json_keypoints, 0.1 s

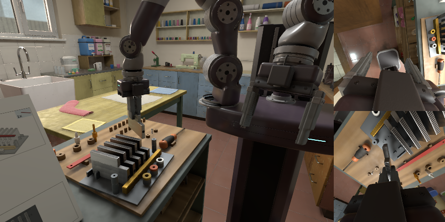R 192 -444 142, 0 -1 -100, 86 -50 0, 11. L 288 -39 214, 27 -11 -96, -40 -92 -1, 94. Base. Camera 678 -71 365, -84 -43 -33, -46 89 1
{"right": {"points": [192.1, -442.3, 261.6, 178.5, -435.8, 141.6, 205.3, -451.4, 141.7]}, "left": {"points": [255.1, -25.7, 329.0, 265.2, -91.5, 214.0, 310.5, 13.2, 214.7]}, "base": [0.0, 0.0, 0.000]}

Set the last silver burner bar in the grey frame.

{"right": {"points": [216.6, -427.1, 260.7, 207.0, -426.0, 140.7, 226.5, -430.4, 140.7]}, "left": {"points": [255.1, -25.5, 329.0, 265.1, -91.3, 214.1, 310.4, 13.3, 214.6]}}
